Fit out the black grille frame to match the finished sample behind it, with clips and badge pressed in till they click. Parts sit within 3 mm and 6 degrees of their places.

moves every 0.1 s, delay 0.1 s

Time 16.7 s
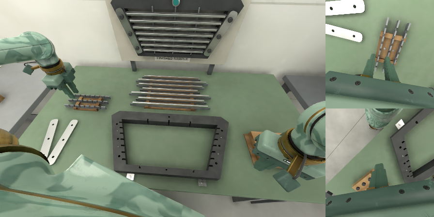C553 R567600277499600501417499556000e613499244 L403608355501600501508499600022e373535291 E523553

L500515501
L501529501
L501535502499499501500
L501531502498499501500
L501520501498500500500
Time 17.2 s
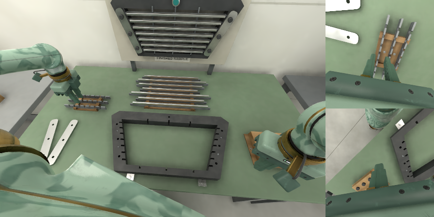C553 R567600277499600501417499556000e613499244 L403619356500600500507500600022e374538294 E523553

hold
hold
hold
hold
L501505499501500500500
L503511498503500500500
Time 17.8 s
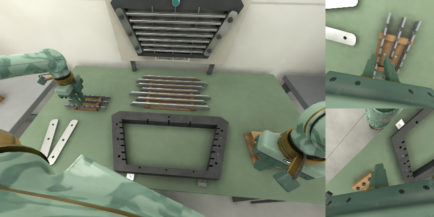C553 R567600277499600501417499556000e613499244 L403623356500600499508501600022e375541296 E523553

L503519498
L501522499
L500516499
L500506500
hold
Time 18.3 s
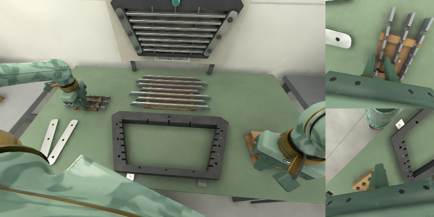C553 R567600277499600500417499556000e613499244 L404632356500600501508499600022e376544297 E523553

hold
L500500500500500500478
hold
hold
hold
